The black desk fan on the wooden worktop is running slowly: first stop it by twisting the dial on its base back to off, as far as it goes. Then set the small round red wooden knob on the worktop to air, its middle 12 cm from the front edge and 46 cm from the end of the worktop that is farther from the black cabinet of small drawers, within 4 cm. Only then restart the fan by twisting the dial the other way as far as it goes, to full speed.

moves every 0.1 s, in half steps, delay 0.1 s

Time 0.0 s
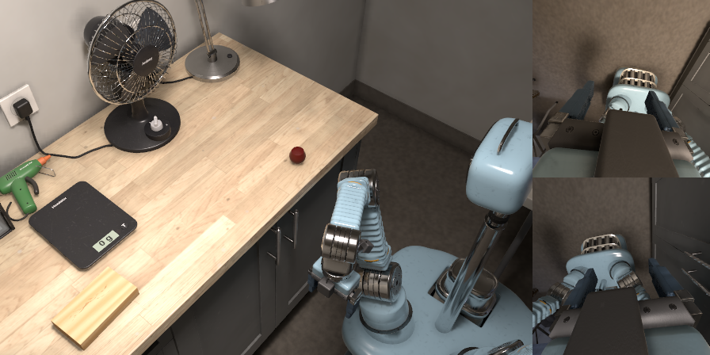C550 R532798407500600500423500564094e552777474 L592798322500600500424500564094e650778361

R502498500 L502498500
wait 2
R500496502 L500496502
hold
R500488502e500490500 L502486502e500490500
R502472502e500474500 L502472502e500474500
R502456500e500460498 L502456502e498460500
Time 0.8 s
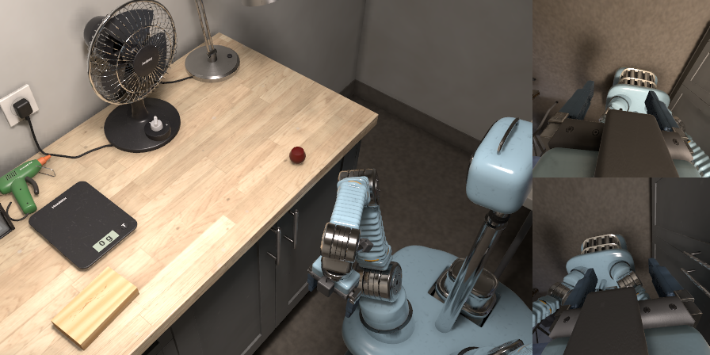C550 R531796407500600500424500564094e552776474 L592796322500600500424500564094e649778361

R502444500e499456496 L500446500e494456497
R502442500e497454494 L500442500e492456497
R502446502e498454498 L500446500e494456497
R502452502e500456500 L502452502e500456500
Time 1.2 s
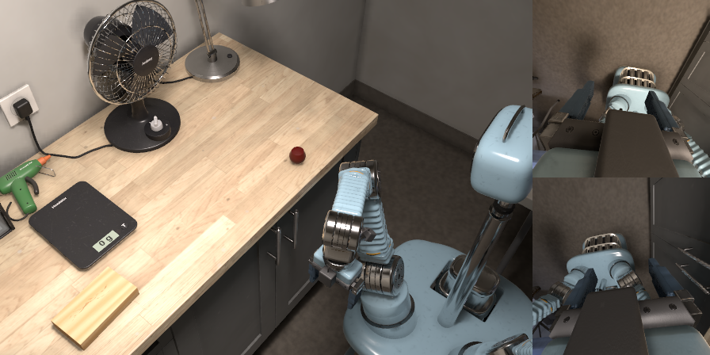C550 R532786407500600500424500564094e552768473 L592786322500600500424500564094e649769361

R500454502e500456500 L502454502e502454500
R502456500e500456500 L502456502e502456500
R502460500e500456502 L502458500e502456500
R502470500e503458506 L502468500e508456503
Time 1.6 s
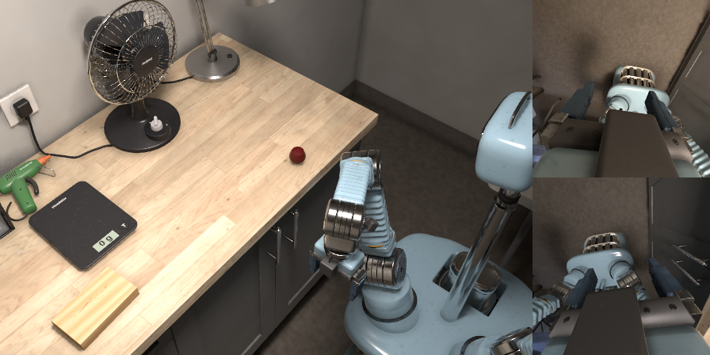C550 R532777407500600500423500564094e552759473 L592777322500600500424500564094e649760361

hold
R500494502
hold
hold
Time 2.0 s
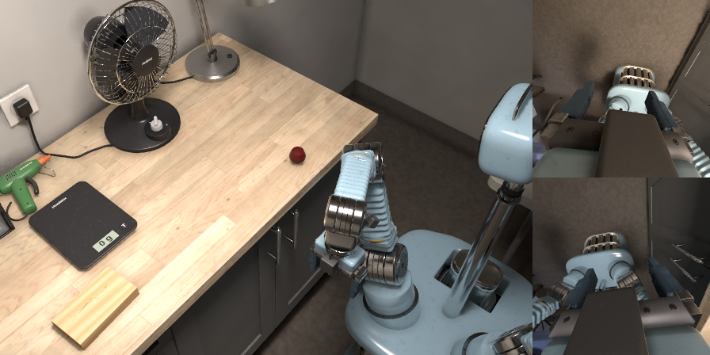C550 R531774407500600500423500564094e553753474 L592774322500600500424500564094e650754362

hold
hold
hold
hold
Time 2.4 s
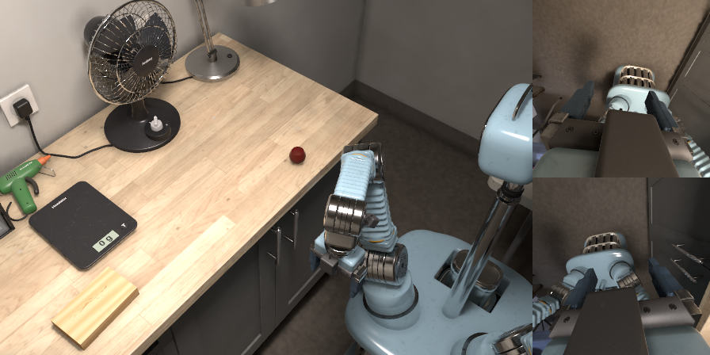C550 R531774407500600500423500564094e553753474 L592774322500600500424500564094e650755361

hold
hold
R483486522495508505460
R460474543489516511460
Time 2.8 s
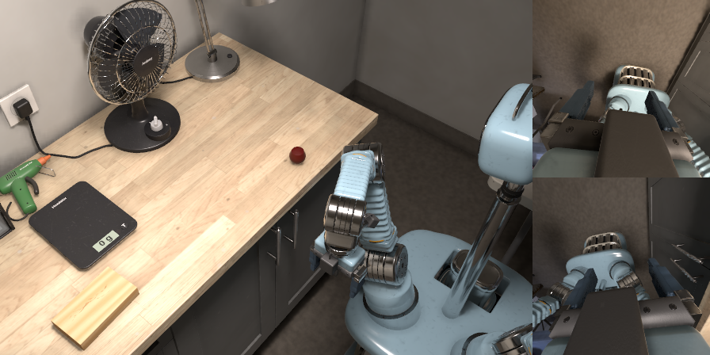C550 R531774407500600500424500565094e553753474 L592774322500600500424500564094e650755361

R442462563484524514460
R430458572484528516472
R425458579485530520500
R423458581485530522500
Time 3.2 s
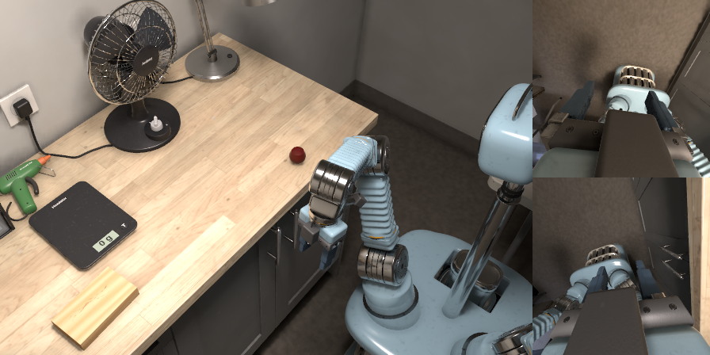C550 R519767420489599490436501577052e556755482 L592774322500600500424500564094e650755361

R421460583485530522500
R421462583487530523500
R421466585489532525500
R423468585491532527500
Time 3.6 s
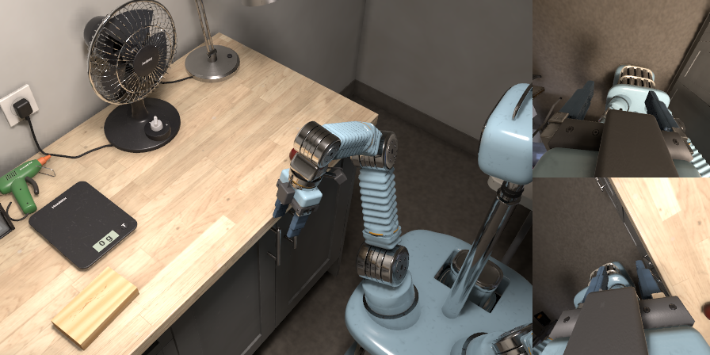C550 R503760436472595484453501588052e561756488 L592774322500600500424500564094e650755361

R423470585491532527500
R423472585491530527500
R421476585493530525500
R420478587494530528500
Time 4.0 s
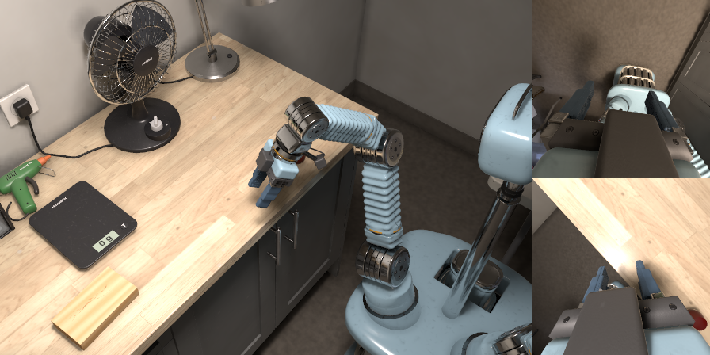C550 R487755453453587486473501596052e564757492 L592774322500600500424500564094e650755361

R423480585496532528500e503504510
R424482587498532528500
R422484589500532528500
R424486589500530528500
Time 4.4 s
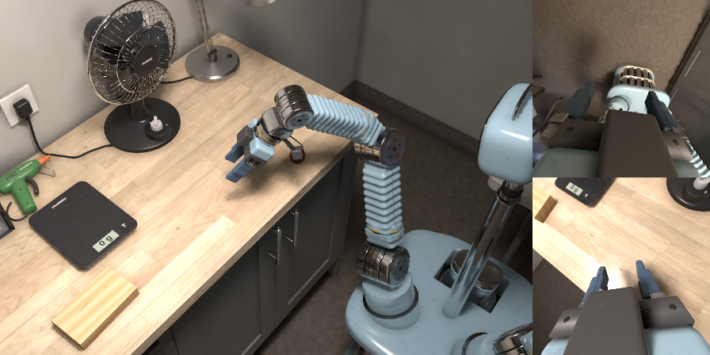C550 R471752470436577496494500600052e565758494 L592774322500600500424500564094e649755361

R424490589502530529500
R424494591502532529500
R424496589505532527500
R426498589507532527500
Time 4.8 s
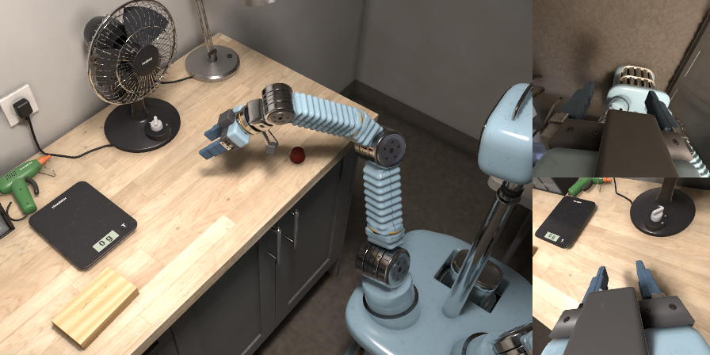C550 R455751488424564512516500599052e565758493 L592774322500600500424500564094e649755361

R426500587509530527500
R431502584509528525500
R438504577509526523500
R447504566508522519500
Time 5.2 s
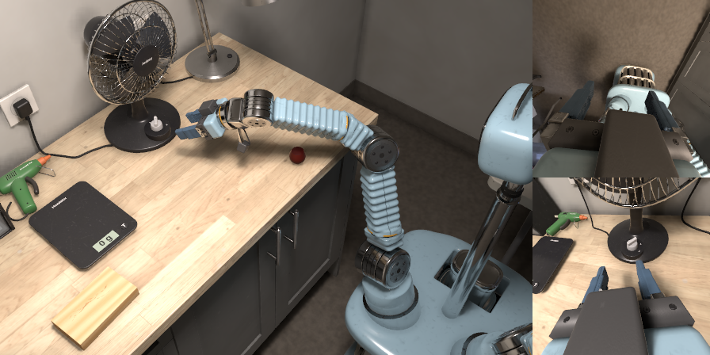C550 R440751506419549531535500594052e561757489 L592774322500600500424500564094e649755361

R459502553506518517500
R469500540506514513500
R481500524505510509500
hold
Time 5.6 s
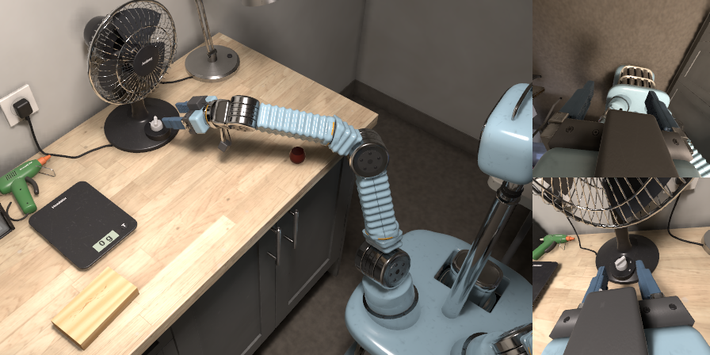C550 R432752516419540543546500589052e556756485 L592774322500600500424500564094e650755361

R502496500
hold
hold
hold
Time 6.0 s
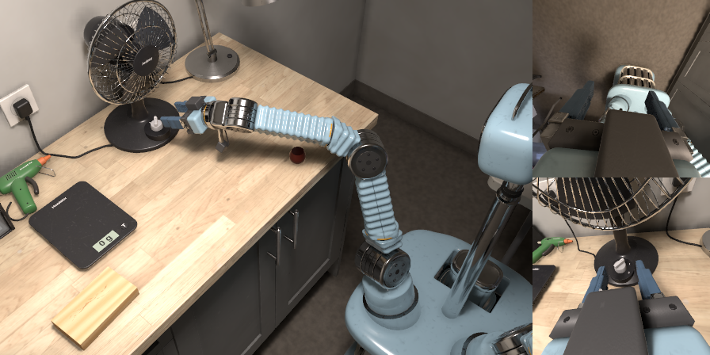C550 R432753516419539544547500588052e555756484 L592774322500600500424500564094e650755361

hold
R504494501
R504492501
hold
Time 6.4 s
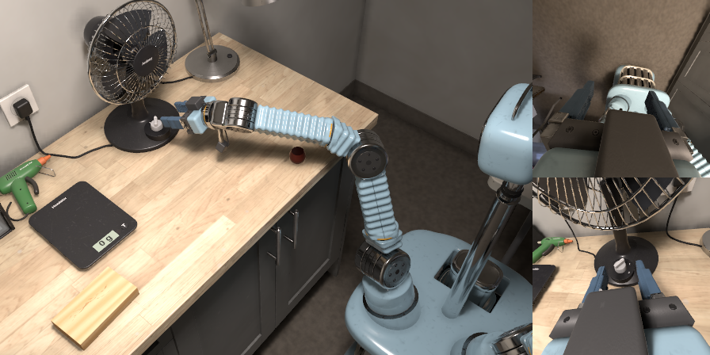C550 R432752516419539544547500588052e555756484 L592774322500600500424500564094e650755361

hold
hold
hold
hold
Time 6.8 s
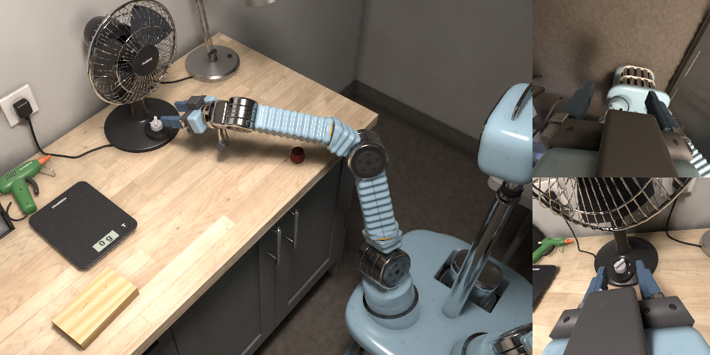C550 R432752516419539544547500588052e555756484 L592774322500600500424500564094e649755361

hold
hold
hold
hold
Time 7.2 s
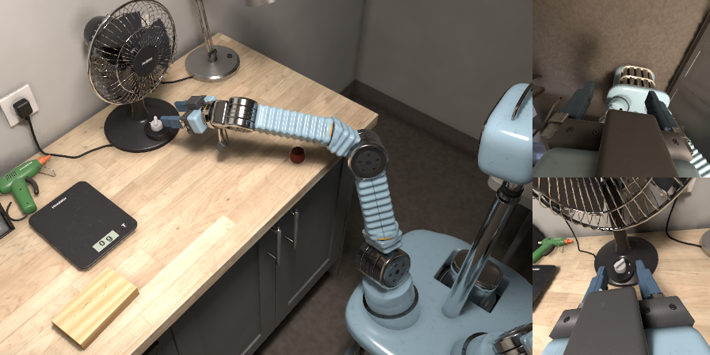C550 R432752516419539544547500588052e555756484 L592774322500600500424500564094e649755361

hold
hold
hold
hold
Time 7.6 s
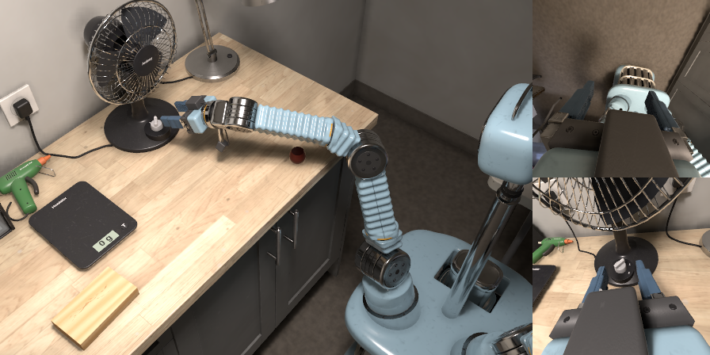C550 R432752516419539544547500588052e555756484 L592774322500600500424500564094e649755361

hold
hold
hold
hold
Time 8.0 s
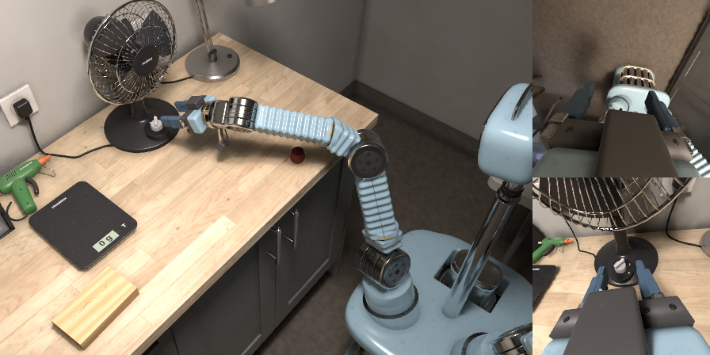C550 R432752516419539544547500588052e555756484 L592774322500600500424500564094e649755361

hold
hold
hold
hold
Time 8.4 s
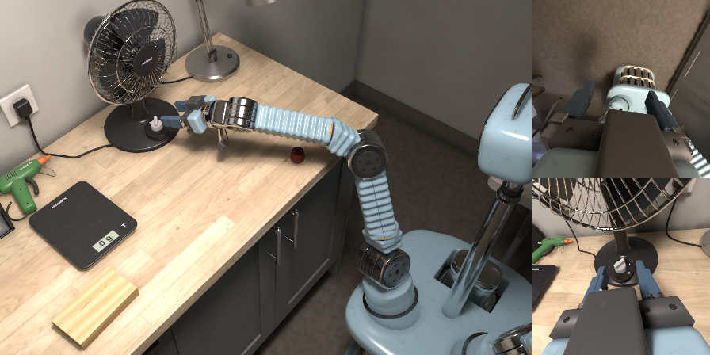C550 R432752516419539544547500588052e555756484 L592774322500600500424500564094e649755361

hold
hold
hold
hold
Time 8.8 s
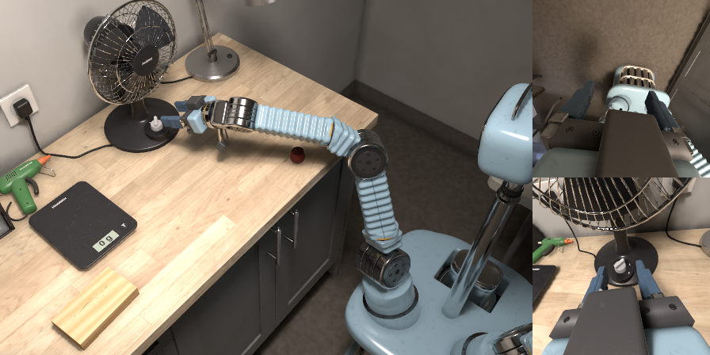C550 R432752516419539544547500588052e555756484 L592774322500600500424500564094e649755361

hold
hold
hold
hold
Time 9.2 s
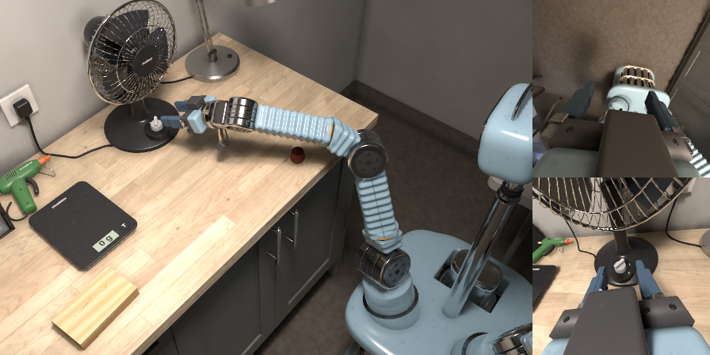C550 R432752516419539544547500588052e555756484 L592774322500600500424500564094e649755361

R483514504498500498496
R465530510497500496500
R448542516497504496500
R449540522498512498500
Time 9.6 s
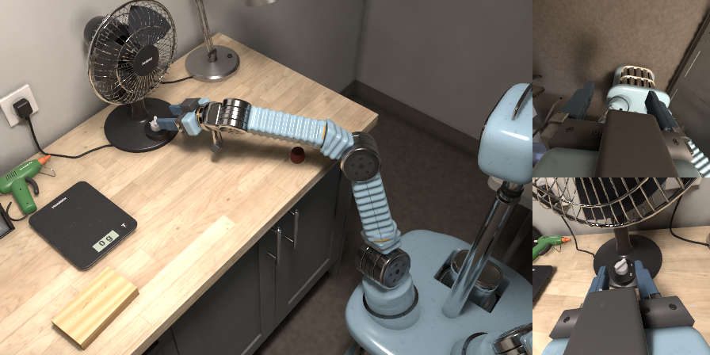C550 R427757518420541543548500588048e551756482 L592774322500600500424500564094e650755361

R463530522500522498500
R480516516500528500500
R493506511500530500500
R497502508500528500500
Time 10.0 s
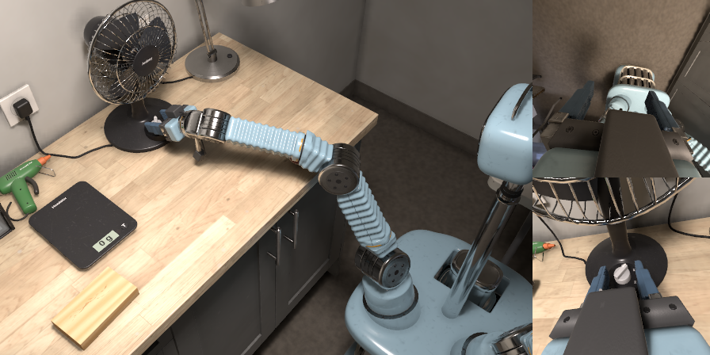C550 R420762521428542555560500580048e539758474 L592774322500600500424500564094e650755361

R497502506500524500500
R498500504500520500500
R499498504500516500500
R502498502502512500500
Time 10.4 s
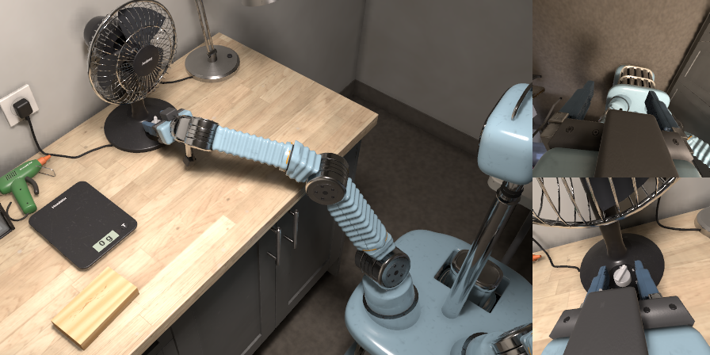C550 R419764522438543565572500569048e531761469 L592774322500600500424500564094e650755361

R502498502502508502500
R502496500
hold
hold
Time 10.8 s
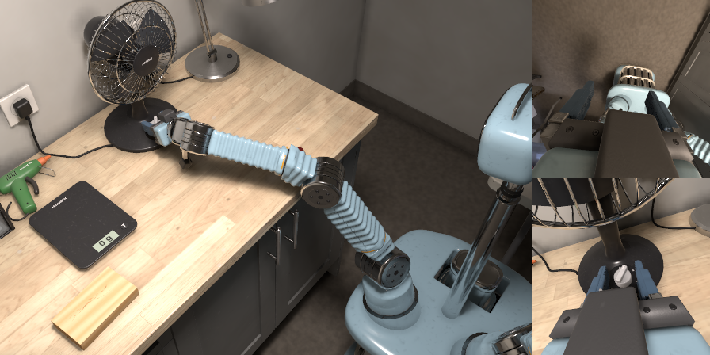C550 R419764522440542569576500565048e529762467 L592774322500600500424500564094e650755361

hold
hold
hold
hold
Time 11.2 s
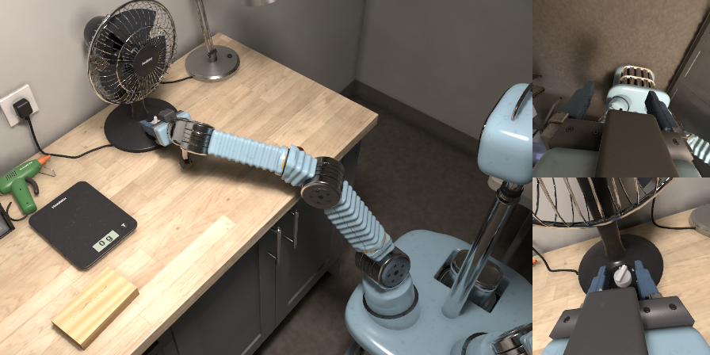C550 R419764522440542569576500566048e529762467 L592774322500600500424500564094e650755361

hold
R502496500500500500479
hold
hold
